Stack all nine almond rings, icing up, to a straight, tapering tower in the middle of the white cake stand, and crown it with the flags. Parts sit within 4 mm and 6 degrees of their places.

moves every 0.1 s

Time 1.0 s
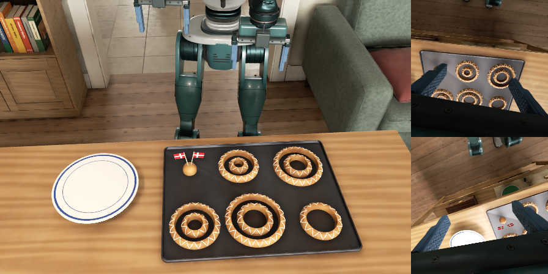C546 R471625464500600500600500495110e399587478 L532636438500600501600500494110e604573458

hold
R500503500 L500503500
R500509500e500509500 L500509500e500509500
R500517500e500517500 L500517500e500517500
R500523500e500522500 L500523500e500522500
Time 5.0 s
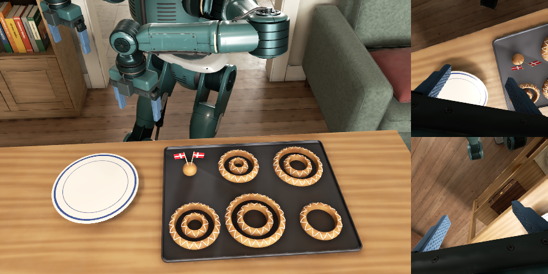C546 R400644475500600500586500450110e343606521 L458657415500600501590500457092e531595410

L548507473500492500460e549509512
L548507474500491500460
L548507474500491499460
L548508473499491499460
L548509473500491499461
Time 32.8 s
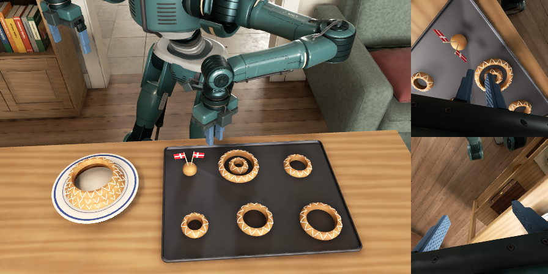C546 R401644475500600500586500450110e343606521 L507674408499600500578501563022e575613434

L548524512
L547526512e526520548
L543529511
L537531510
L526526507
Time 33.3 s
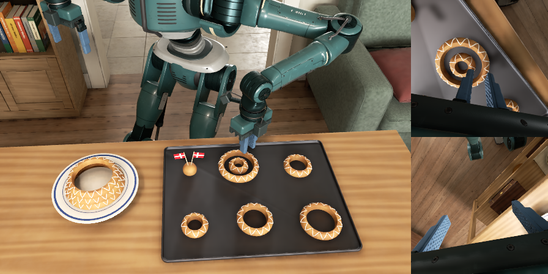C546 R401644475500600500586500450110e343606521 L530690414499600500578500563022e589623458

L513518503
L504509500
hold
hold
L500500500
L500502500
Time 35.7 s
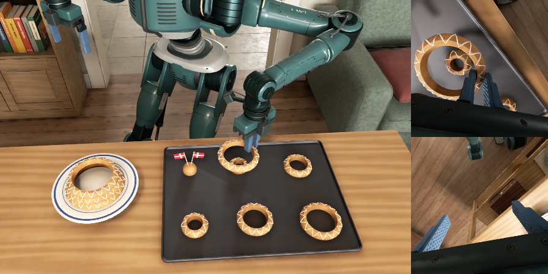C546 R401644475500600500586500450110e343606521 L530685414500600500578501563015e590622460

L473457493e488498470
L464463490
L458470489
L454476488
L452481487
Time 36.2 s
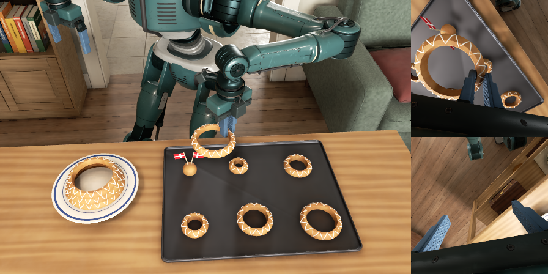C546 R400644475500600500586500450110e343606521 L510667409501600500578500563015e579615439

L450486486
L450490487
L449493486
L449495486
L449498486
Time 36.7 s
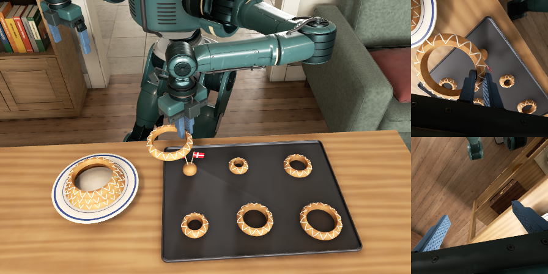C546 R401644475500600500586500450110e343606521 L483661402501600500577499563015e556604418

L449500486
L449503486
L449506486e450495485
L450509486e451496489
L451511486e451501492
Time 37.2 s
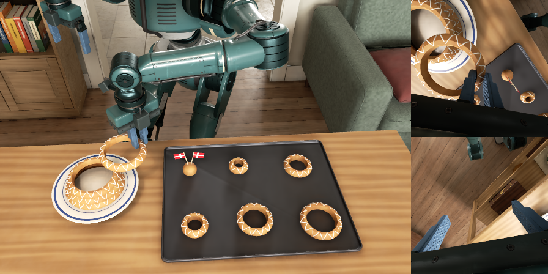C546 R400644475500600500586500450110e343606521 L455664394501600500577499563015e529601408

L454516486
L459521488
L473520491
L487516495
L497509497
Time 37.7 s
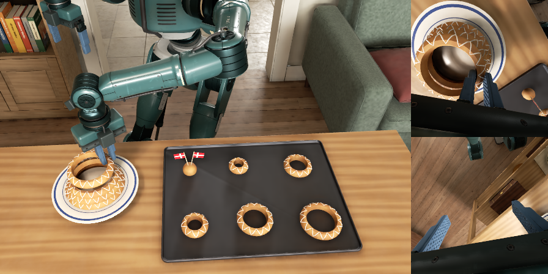C546 R400644475500600500586500450110e343606521 L437673390500600500577500563015e509606406

hold
hold
hold
L500504500
L501508500
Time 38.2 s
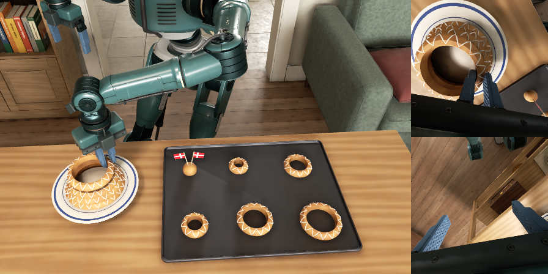C546 R400644475500600500586500450110e343606521 L437675389500600500578500563015e509607406

L501507500
hold
hold
L500500500
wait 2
L500500500500500500510
L500500500500500500507
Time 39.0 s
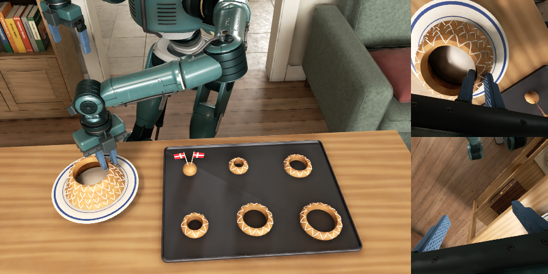C546 R400644475500600500586500450110e343606521 L437676389500600500577500563022e509608406

hold
hold
L500495500
L500486500
L511480499
L531481496
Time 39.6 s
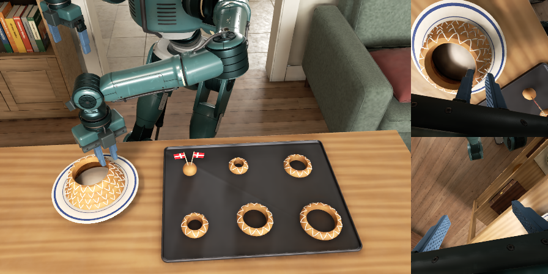C546 R400644475500600500586500450110e343606521 L438671389500600499578500563022e512605406

L547487493
L554494492
L555500493
L555503493e548501511
L556504492
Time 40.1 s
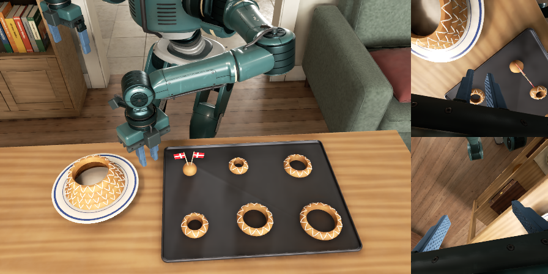C546 R400644475500600500586500450110e343606521 L466668385500600499578501563022e538605410

L556505492
L556505492
L555505493
L555506493
L555507492
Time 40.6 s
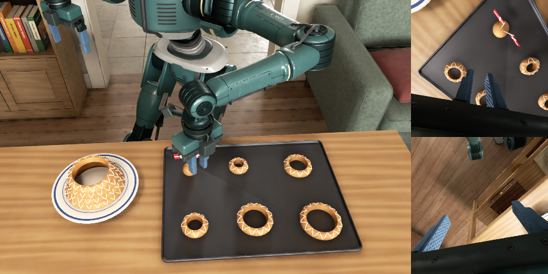C546 R400644475500600500586500450110e343606521 L497671381499600500578501563022e561609421

L555508492
L555508492
L555509492
L555509492
L555510492
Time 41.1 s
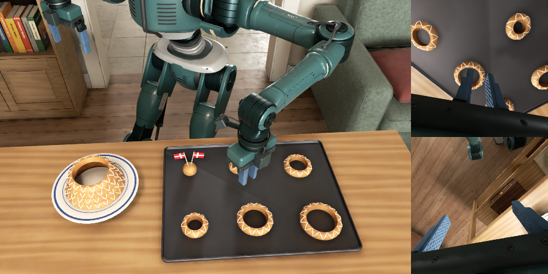C546 R400644475500600500586500450110e343606521 L527676377499600500578501563022e576615434

L555510493
L555511493
L554512493
L553514492500500499500
L553515492
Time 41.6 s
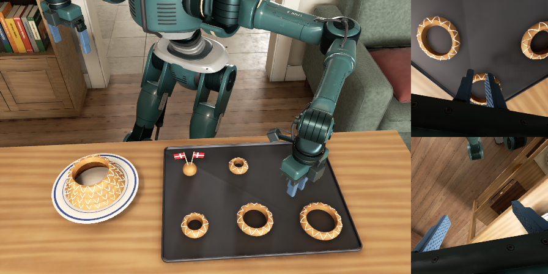C546 R400644475500600500586500450110e343606521 L557682373499600500578500563022e582617443

L552517493
L550520494
L539521495
L523518496
L510512498
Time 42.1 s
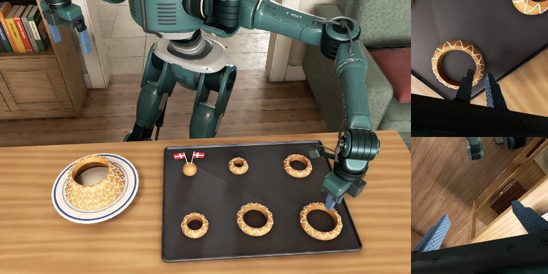C546 R401644475500600500586500450110e343606521 L579692370500600500578500563022e582617443

hold
hold
hold
hold
L499508499
L498515498
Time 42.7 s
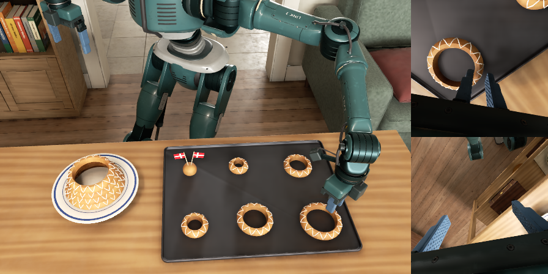C546 R400644475500600500586500450110e343606521 L580695369500600500578500563022e581617442

L498515499
L499509500
L500504500
hold
hold
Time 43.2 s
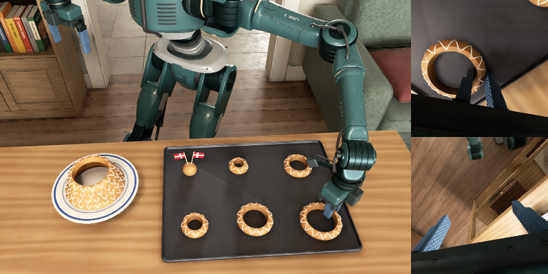C546 R400644475500600500586500450110e343606521 L579699369500600500578500563022e580618440

hold
L500500501501500500489
hold
L500500500
hold
L500495500
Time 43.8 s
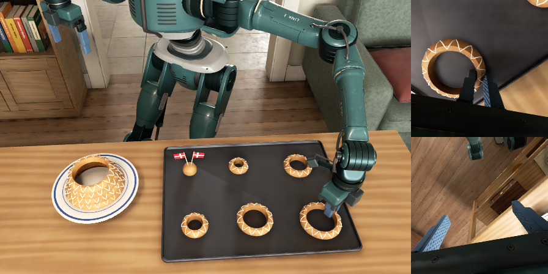C546 R400644475500600500586500450110e343606521 L579699369500600501578500563016e580618440

L500485500499500500494
L489478501
L469476504
L454478505
L448481506
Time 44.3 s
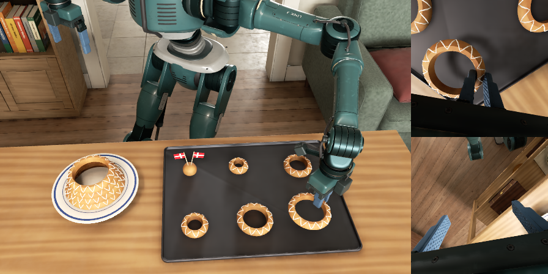C546 R400644475500600500586500450110e343606521 L568689371500600500578500563015e582617443

L446484507
L446486507
L446487507
L445487507
L446487507
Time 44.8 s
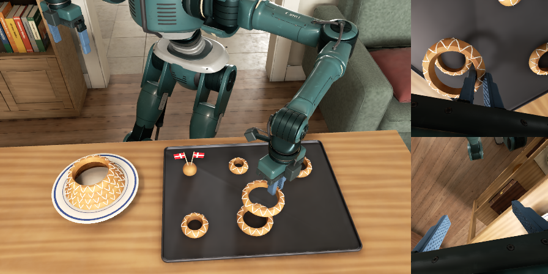C546 R400644475500600500586500450110e343606521 L538681374500600500578500563015e579616438

L446488507
Re500501500 L445488507e481494478
L445488508e478492477
L445488507
L445490507
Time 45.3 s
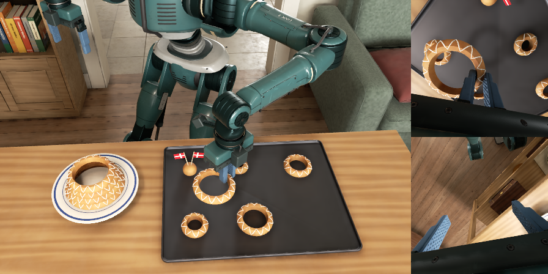C546 R400644475500600500586500450110e343607520 L509674378501600500577499563015e567613425

L445490507
L446490507500500501500
L445490507e462491478
L445491507
L445491507
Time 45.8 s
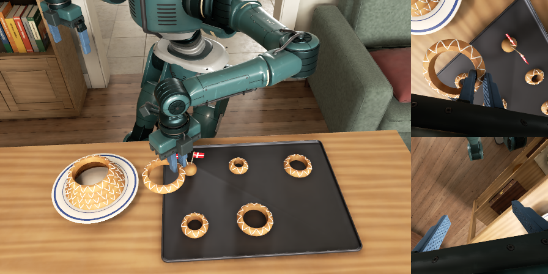C546 R400644475500600500586500450110e343607520 L479669382500600500577500563015e548610413

L445493508
L445494507
L444495507
L445498507
L447502507
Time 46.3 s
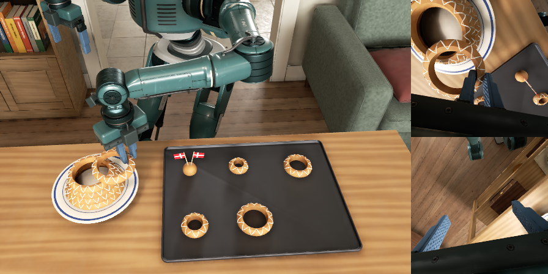C546 R400644475500600500586500450110e343607520 L448667386501600500577499563015e521608406

L457506506
L473509503
L488508501
L497505500
hold
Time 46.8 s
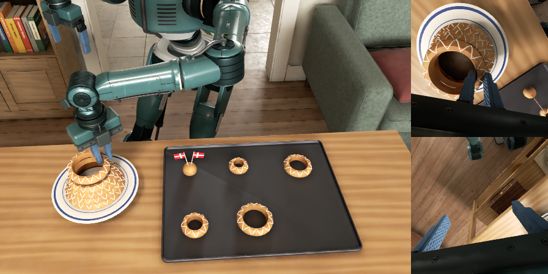C546 R401644475500600500586500450110e343607520 L435670388500600500577500563015e509610406

hold
hold
L501505501e501498500
L501509501
L500507500
hold
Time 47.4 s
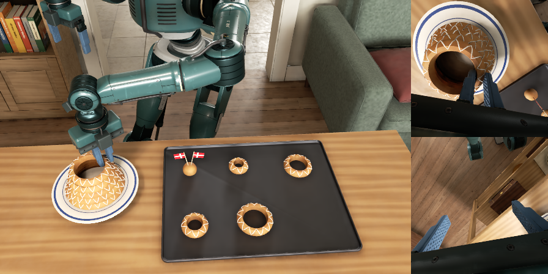C546 R400644475500600500586500450110e343607520 L436673388500600500577500563015e509610406

L500500500
hold
L500500500500500500540
L500499500500500500540
L500499500500500500540
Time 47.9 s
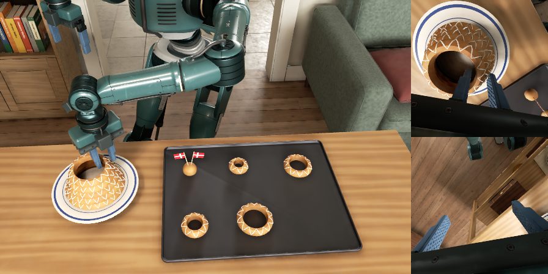C546 R400644475500600500586500450110e343607520 L435673388500600500577500563033e509610406

L500499500500500500540
L500497500500500500540
L501490500500500500540
L504483499500500500540
L520479495500500500540
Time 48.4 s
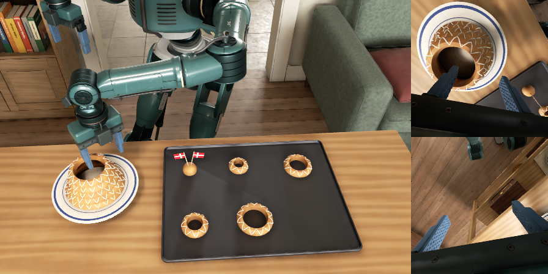C546 R400644475500600500586500450110e343607520 L437667388500600500578500563078e510608406

L538478490500500500536
L550483487
L553491486
L553497486
L553500486
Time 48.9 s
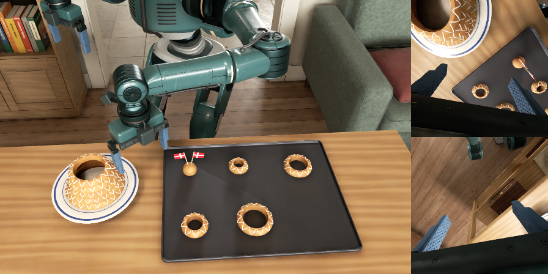C546 R400644475500600500586500450110e343607521 L464661381500600500578500563109e533607408

L554502486
L554504486
L553507487e536504515
L553509487e533504516
L553512486e531506517
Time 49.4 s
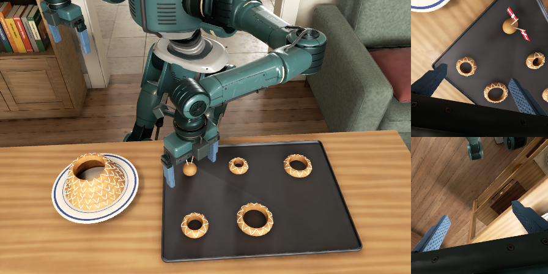C546 R400644475500600500586500450110e343607521 L493665373499600500578500563109e554609416

L552514486e528508517
L551518487e524508516
L549522487e520507515
L547527487
L543531489
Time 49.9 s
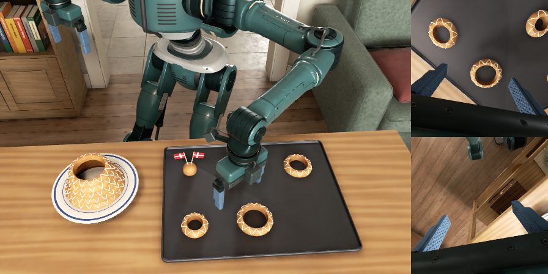C546 R400644475500600500586500450110e343607521 L520677366499600500578500563109e566614425

L535537491
L526540493
L515533496
L506522499
L501510500
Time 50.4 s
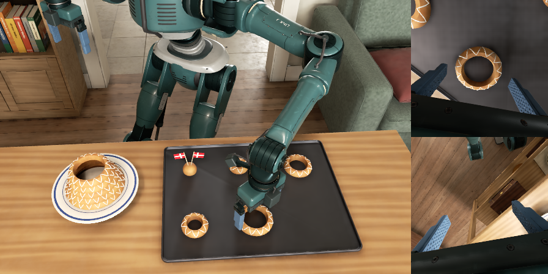C546 R400644475500600500586500450110e343607520 L530693364500600500577500563109e568617426

hold
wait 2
L500500500
L500505500
L499513500
L499516500
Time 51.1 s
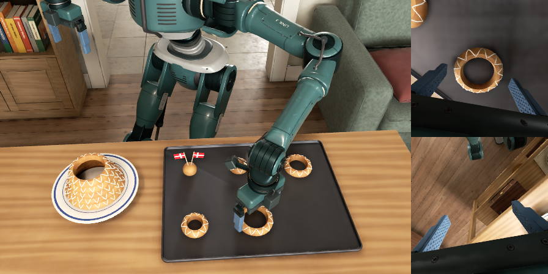C546 R400644475500600500586500450110e343607520 L530696364500600500577500563109e567618425

L499512499
L499507500
hold
L500500500
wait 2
L500500500500500500474
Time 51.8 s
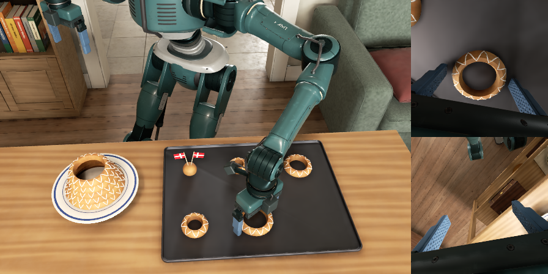C546 R400644475500600500586500450110e343607520 L529699364500600500577500563109e567619425

hold
hold
hold
hold
hold
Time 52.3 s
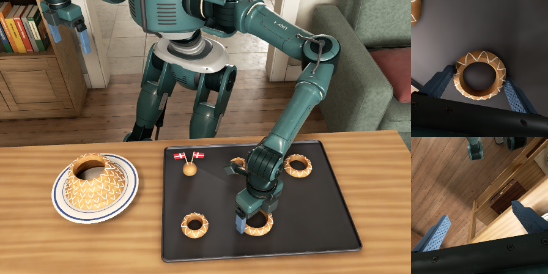C546 R400644475500600500586500450110e343607520 L529699364500600500577500563088e567619425

L500495500
L500486500500500499495
L490476502
L472471505
L458471507
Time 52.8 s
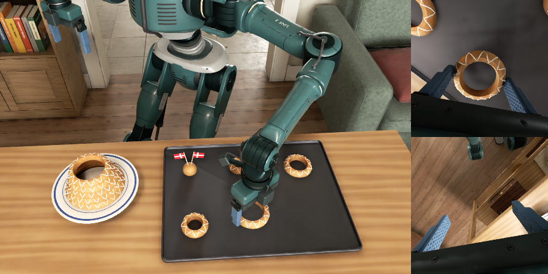C546 R401644475500600500586500450110e343607520 L524690365500600500577500563088e567617425

Re500500500 L451474508e483491487
L449477509e480490485
L449478509
L448479509
L448480509500500501500
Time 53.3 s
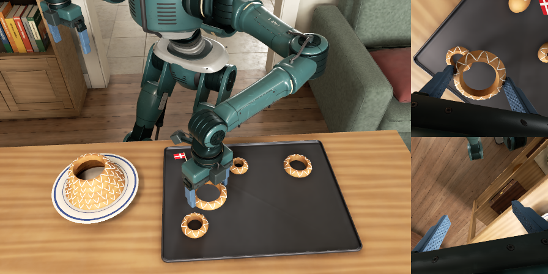C546 R401644475500600500586500450110e343607520 L497678369501600500577499563088e555613416

L448480509
L448481509
L447483509e461488486
L447484509e459488488
L447484509
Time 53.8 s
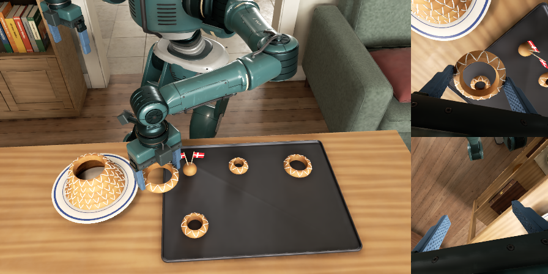C546 R400644475500600500586500450110e343607520 L468668374501600500577500563088e535608409

L447485510
L446487509
L445490509
L446495510
L448502510500500501500
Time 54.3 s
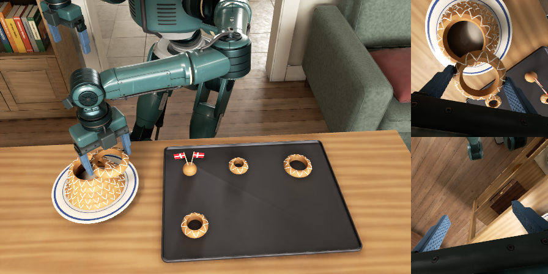C546 R400644475500600500586500450110e343607520 L439662380501600500577499563088e509606407

L460509507
L477513503
L491512501
L498506500
hold
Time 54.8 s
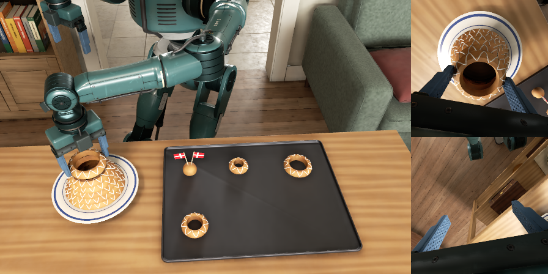C546 R401644475500600500586500450110e343607520 L427666382500600500577500563088e498609408

hold
L501505500
L501510500
L501508500
hold
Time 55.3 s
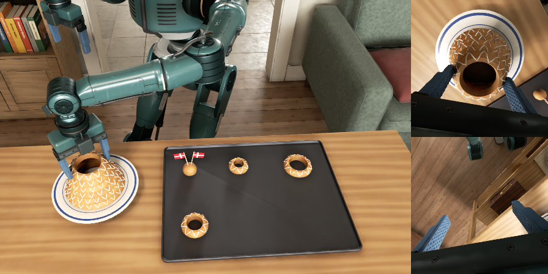C546 R400644475500600500586500450110e343607520 L427669382500600500577500563088e498610408

hold
hold
L500500500
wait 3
L500500500500500500510
hold
hold
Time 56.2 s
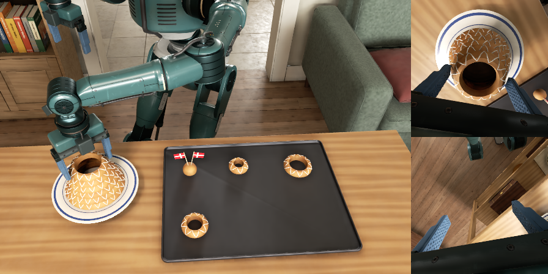C546 R400644475500600500586500450110e343607520 L427669382500600500577500563098e498610408

hold
hold
L500493500
L502483500
L515475502
L532472506
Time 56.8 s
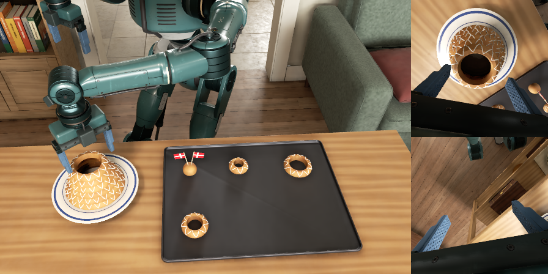C546 R400644475500600500586500450110e343607520 L432661382500600500577500563098e501607407

L545477508
L552488510
L555497511
L556502511
L556505510
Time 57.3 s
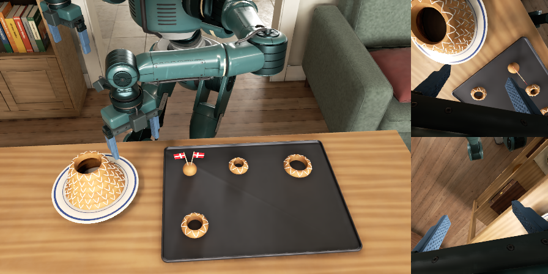C546 R400644475500600500586500450110e343607521 L460657388499600500577501563098e530605408

L556507510
L555509511
L555510511
L555512510
L555513510
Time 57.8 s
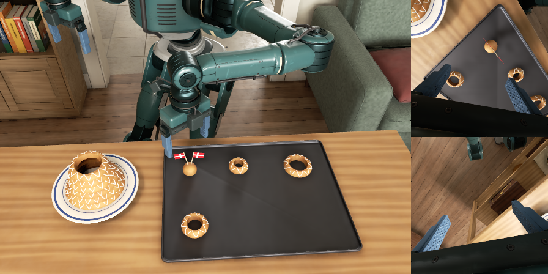C546 R400644475500600500586500450110e343607521 L490662393499600500577501563098e558610419

L555513510
L554513510500500499500
L553514510
L553516510
L553517510
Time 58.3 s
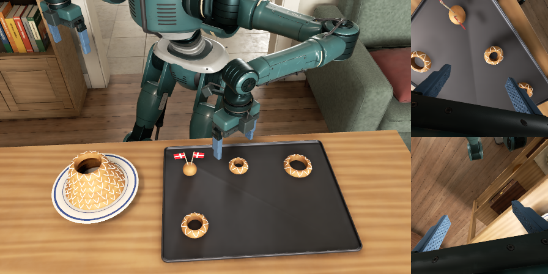C546 R400644475500600500586500450110e343607521 L519670399499600500578500563098e580616440

L553517510e524510544
L552518510e520510544
L551519510e517509544
L551520509500500499500e512506539
L551522509e509504536
